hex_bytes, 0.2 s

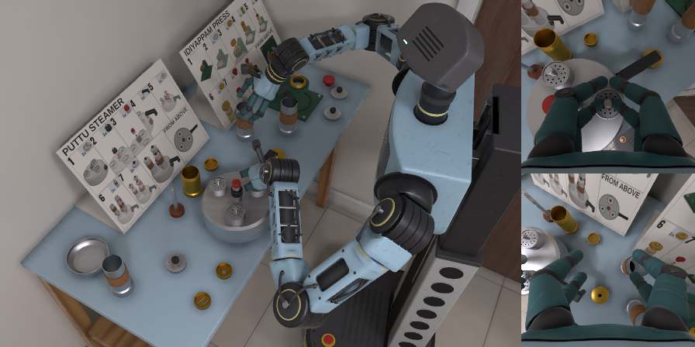R -42 1061 1073, -56 83 -1, -2 0 100, 65, tips 19 -41 131, 19 41 131, -19 41 131, -19 -41 131. L -16 1127 874, -29 78 56, 89 1 46, 1, tips 19 9 130, 19 -8 130, -19 -13 131, -19 13 131. Base. Camera 2022, 0 79 62, 100 0 0

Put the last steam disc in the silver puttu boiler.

8008008008008008006AB800800800800800800800800800800800800800800800800800800CF68008398038007BF8008007C180180083D800800800800
